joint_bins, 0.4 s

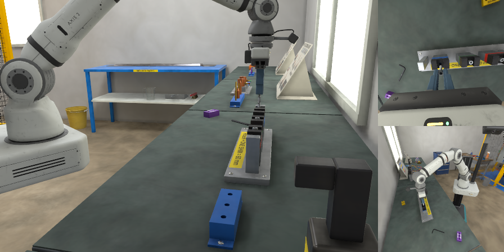R joints 35 41 73 0 67 21, 586 -370 163, -1 0 -100, -83 -56 1, 12. Torso joints 499. Base. Camera -192 -951 323, 63 73 -27, 75 -66 -2

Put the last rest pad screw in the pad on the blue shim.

128 128 127 128 128 128 0 128 128 128 128
